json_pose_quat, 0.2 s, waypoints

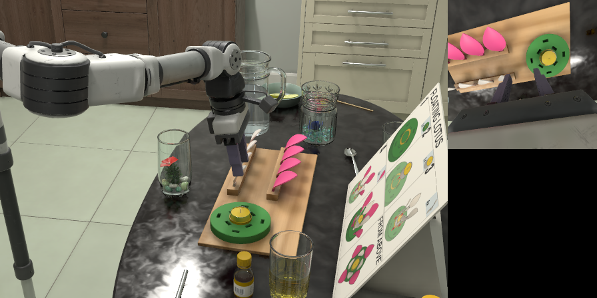R 704 245 110, 18 5 -98, 26 -96 -1, 46. Camera 1177 -743 742, -40 78 -48, 89 46 0
{"arm": {"position": [0.704, 0.245, 0.110], "rotation": [0.015, -0.987, -0.132, -0.091], "gripper": 0.046}}

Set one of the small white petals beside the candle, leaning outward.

{"arm": {"position": [0.684, 0.283, 0.107], "rotation": [0.005, -0.992, -0.125, -0.021]}}
